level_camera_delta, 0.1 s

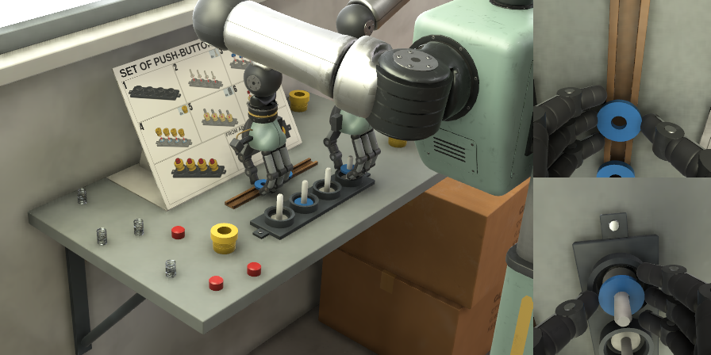R 202 896 1649, 4 100 -4, 74 -5 -67, 37, tips 0 -29 145, 23 21 146, 0 26 147, -23 21 146. L 20 923 1622, 3 100 -2, -74 4 67, 34, tips 0 24 144, 23 -21 146, 0 -27 147, -23 -21 146. Base. Camera 942, 1 49 87, 100 -3 0

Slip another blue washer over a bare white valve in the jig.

R500499500500500500512t500493500i500510501m500507500r500510501 L500482499500500500485t500493499i500503499m500510497r500503499 B500500500
